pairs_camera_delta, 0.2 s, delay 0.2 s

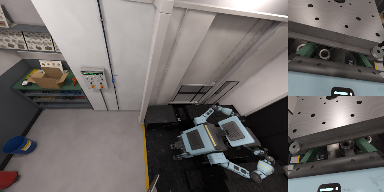R 1471 699 1336, -9 -30 95, 99 4 11, 110. L 1449 506 1490, 5 100 -6, -99 4 -14, 110. Base. Camera 2476, 11 -62 -78

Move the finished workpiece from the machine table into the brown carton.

R: position x=-28 y=-32 z=-38 rotation rx=+4.5 ry=+0.3 rz=-1.4 grip=+1 | L: position x=-24 y=-18 z=-50 rotation rx=-4.2 ry=+1.4 rz=-1.0 grip=+1
